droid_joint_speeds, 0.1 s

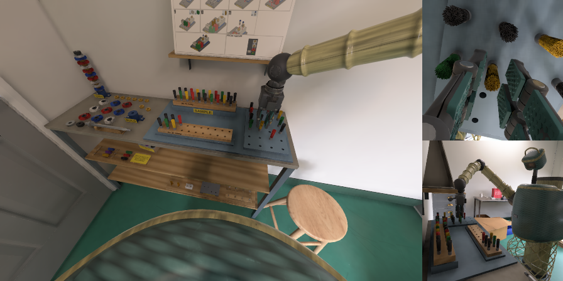R joints 137 27 45 111 -55 -62 56, 667 -80 78, 0 0 -100, 5 -100 0, 25. Torso joints 418. Base. Camera 128 20 486, 66 17 -73, 25 -97 0

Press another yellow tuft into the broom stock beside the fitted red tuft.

[-0.04, 0.00, -0.03, 0.00, -0.04, 0.05, 0.01, 0.78, 0.005, 0.000, 0.000, 0.00]
